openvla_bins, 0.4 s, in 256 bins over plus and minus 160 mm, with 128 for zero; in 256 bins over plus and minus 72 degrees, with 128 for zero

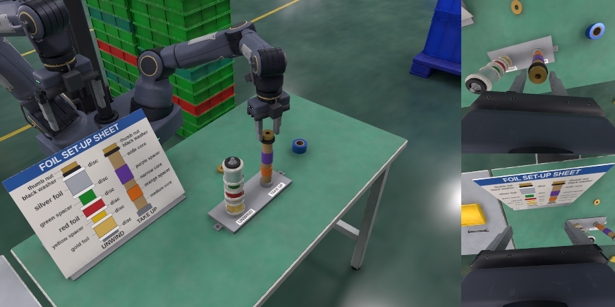R -349 -93 896, 4 77 64, 68 -49 54, 110. L 108 -60 1135, 4 77 64, 88 -33 35, 47. Base. Camera 1699, -4 -77 -64

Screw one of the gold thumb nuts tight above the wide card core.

128 128 128 128 128 128 255 128 126 128 124 63 74 110 128 128 128
